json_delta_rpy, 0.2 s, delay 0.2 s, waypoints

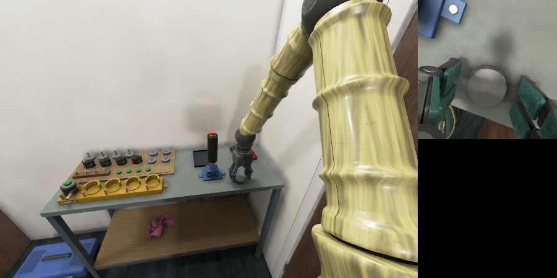R 633 -438 36, 0 0 -100, -15 -99 0, 70. Head -25 31. Camera 133 -39 618, 78 -36 -51, -42 -91 0

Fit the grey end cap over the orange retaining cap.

{"arm": {"position": {"x": -0.3, "y": 1.1, "z": -8.4}, "rotation": {"roll": 0.2, "pitch": -0.1, "yaw": -0.1}}, "head": {"pan": 0.2, "tilt": 0.0}}
